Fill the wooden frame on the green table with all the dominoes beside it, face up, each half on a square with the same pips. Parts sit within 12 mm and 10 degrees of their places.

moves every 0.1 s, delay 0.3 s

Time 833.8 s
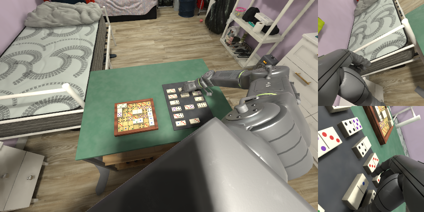C557 R547667382493593537402500481046t512499604i512579606m505537562r492533555l482533550e590578319 L373573257500600500557500418081t513510603i518411604m503410605r489410602l476412586e390550166 E465557

Rt500505500i500496500
Rt501500500i501501500
Rt501504500i501496500
Rt501509500i501491500m501500498r500501498l500500498
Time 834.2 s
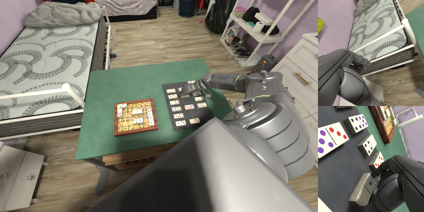C557 R547670382493593537402500480039t512504604i512575605m505537562r492533555l482533550e589582319 L373573257500600500557500418081t513510603i518411604m503410605r489410602l476412586e390550166 E465557

R501497499t501512500i501487500m501500497r500500497
R501483499l501500498
R499468498500499500500t501513500i501487500m500500497r500500498l501501498
R490466493500495500500r500500498
R479474485500490500500m500500497r500500498l500500498
R463484476500482500500t500513499r500500498l500500498
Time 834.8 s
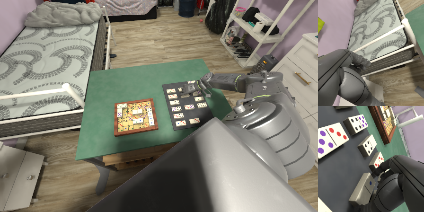C557 R547666381493593537402500480037t513505605i513573606m506537559r492534552l483533547e592578318 L373573257500600500557500418081t513510603i518411604m503410605r489410602l476412586e390550165 E465557

R450488469500476500500
R442491464499472500500i500487499m500500498r500501498l500500498
R440493462499470501500
R440495461500470501500
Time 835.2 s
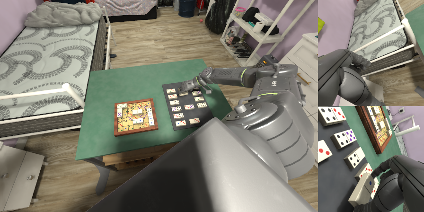C557 R536659375487593535407501463037t513506605i513573606m506537556r492534550l482534545e593574319 L373573257500600500557500418081t513510603i518411604m503410605r489410602l476412586e390550166 E465557

R440497462500470501500m500501498r500501499l500501499
R440498462500471500500
R439499462500471500500
R439500462500471500500
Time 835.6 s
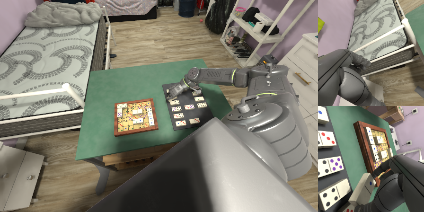C557 R517657363476593529423500436037t513505604i512573605m506537554r492535548l482534543e587578322 L373573257500600500557500418081t513510603i518411604m503410605r489410602l476412586e390550166 E465557

R439501462500470500500r499501499l500501500e452520515
R439502462499470500500e446519514
R439503463500470500500e440516513
R439504463500471500500e435513510
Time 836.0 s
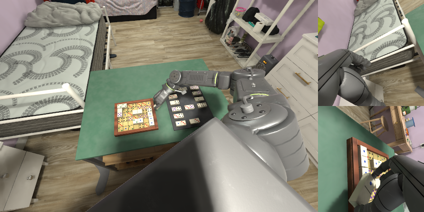C557 R493657348467593518454500411038t513505604i512573605m506538553r492536547l482535543e573586327 L373573257500600500557500418081t513510603i518411604m503410605r489410602l476412586e390550166 E465557

R440505463500471500500e431511505
R443506464500473500500e429511500
R447508467500475500500e430507496
R457510473500479500500e438502494
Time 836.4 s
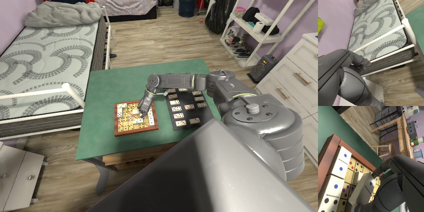C557 R472659335463593505488500401038t513505604i512573605m506538553r491536547l482535543e552591331 L373573257500600500557500418081t513510603i518411604m503410605r489410602l476412586e390550165 E465557

R468511479500484501500e449498494
R482507488500491501500
hold
R500500498500499500500
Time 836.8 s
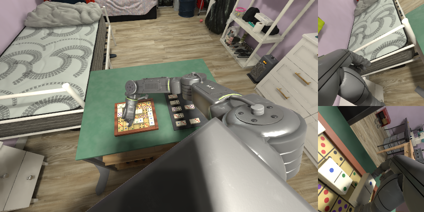C557 R457662325464593495513500401038t513505604i512573605m506538553r491536547l482535543e530593329 L373573257500600500557500418081t513510603i518411604m503410605r489410602l476412586e391550166 E465557

R502500500
hold
hold
R501503501501500500500
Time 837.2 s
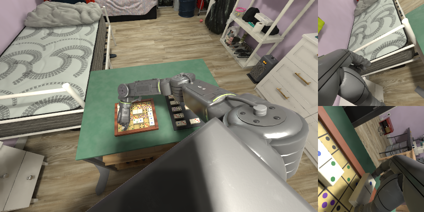C557 R453663323464593493519500402038t513505604i512573605m506538553r491536547l482535543e526592328 L373573257500600500557500418081t513510603i518411604m503410605r489410602l476412586e391551165 E465557

R502506502
R502508502501500500500
R501507501t500510500i501491500
R501506500t500503500i500497500
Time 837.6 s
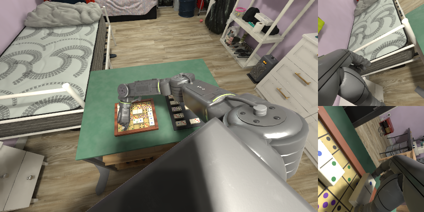C557 R453664323464593493519500402038t513505604i512573605m506538553r491536547l482535543e526593328 L373573257500600500557500418081t513510603i518411604m503410605r489410602l476412586e391551165 E465557

R501505499t500499500i500501500
Rt500499500i500501500
Rt500498500i500502500
Rt500498500i500502500
